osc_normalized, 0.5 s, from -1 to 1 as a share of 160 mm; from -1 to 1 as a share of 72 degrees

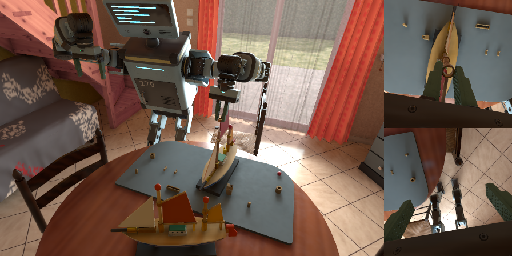R 476 -114 462, 0 0 -100, 0 -100 0, 110. L 463 464 346, 25 -4 -97, -17 -99 -1, 18. Base. Camera 1269 603 779, -82 -26 -51, -31 95 1

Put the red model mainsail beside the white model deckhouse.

[0.000, 0.000, 0.000, 0.000, 0.000, 0.000, -1.00, -0.001, -0.002, -0.302, 0.000, 0.000, 0.000, 0.98, 0.000, 0.000, 0.000]
